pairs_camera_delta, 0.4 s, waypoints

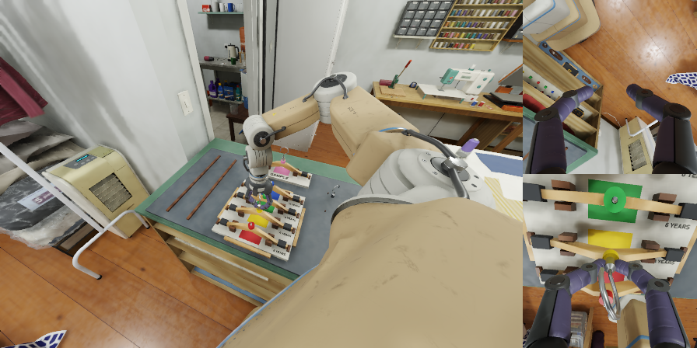R -8 119 654, 0 73 68, 95 22 -23, 6, tips 0 -11 145, 0 11 146. L -434 328 265, 0 73 68, -91 29 -31, 41, tips 0 29 146, 0 -29 146. Base. Head -48 43. Camera 649, 0 -73 -68

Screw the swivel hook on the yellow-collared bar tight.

R: position x=+0 y=+1 z=+0 rotation rx=-0.2 ry=+22.1 rz=+20.6 grip=-6 thumb thumb_x=+0 thumb_y=+31 thumb_z=-19 index index_x=+0 index_y=-43 index_z=-32 | L: position x=+0 y=+0 z=+0 index index_x=+0 index_y=-1 index_z=+0
